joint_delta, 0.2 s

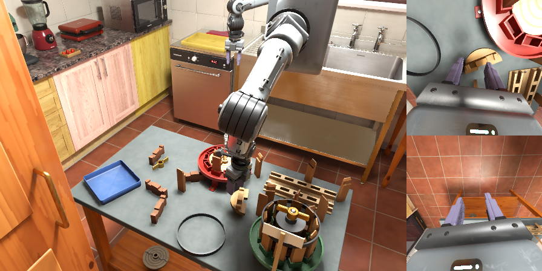R joints 74 85 -87 123 -80 -8 38, 329 -421 1101, 0 0 -100, -100 1 0, 48. L joints 38 78 -116 127 -10 -42 -106, 136 316 897, 9 -7 -99, -47 -88 2, 49. Torso joints 773. Base. Camera -6 1154 1731, 25 -78 -58, -95 -31 0

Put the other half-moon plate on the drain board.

R501500500500500501500500 L509437583484221488818500 B500500500
